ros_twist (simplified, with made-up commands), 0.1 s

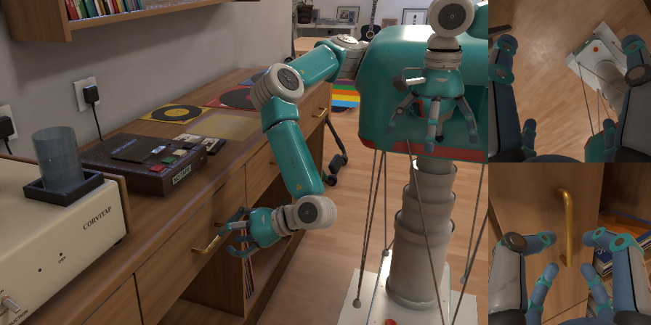R 535 -400 79, 1 -88 -47, 72 33 -61, 42, tips 0 -28 123, 27 0 123, 0 27 123, -27 0 123. L 418 -27 327, 0 0 -100, 0 -100 0, 126, tips 0 73 123, 73 0 123, 0 -73 123, -73 0 123. Camera 1247 -38 623, -83 -38 -42, -40 92 -3

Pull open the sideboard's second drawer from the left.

right_twist: {linear: {x: -0.002, y: -0.060, z: -0.024}, angular: {x: 0.00, y: 0.00, z: 0.00}}
right_gripper: {position: 0.038}
right_thumb: {thumb_x: 0.000, thumb_y: 0.039, thumb_z: 0.000}
right_index: {index_x: -0.041, index_y: 0.000, index_z: 0.004}
right_middle: {middle_x: 0.000, middle_y: -0.041, middle_z: 0.004}
right_ring: {ring_x: 0.041, ring_y: 0.000, ring_z: 0.004}
left_twist: {linear: {x: 0.000, y: 0.000, z: 0.000}, angular: {x: 0.00, y: 0.00, z: 0.00}}
left_gripper: {position: 0.126}
left_thumb: {thumb_x: 0.000, thumb_y: 0.000, thumb_z: 0.000}
left_index: {index_x: 0.000, index_y: 0.000, index_z: 0.000}
left_middle: {middle_x: 0.000, middle_y: 0.000, middle_z: 0.000}
left_ring: {ring_x: 0.000, ring_y: 0.000, ring_z: 0.000}
